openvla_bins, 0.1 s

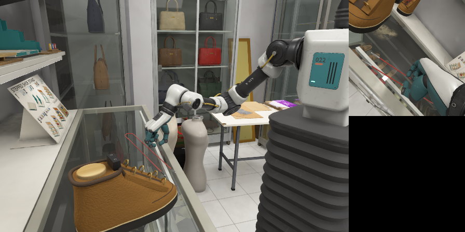R -68 122 923, 1 95 30, -86 16 -48, 4, tips 17 33 106, 18 61 108, 7 43 75, -10 40 66, -22 39 59. Base. Camera 446, 0 -95 -31

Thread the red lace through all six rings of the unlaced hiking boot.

128 134 130 128 128 128 12 128 128 128 128 128 128 128 128 128 128 128 128 128 128 128 128 128 128
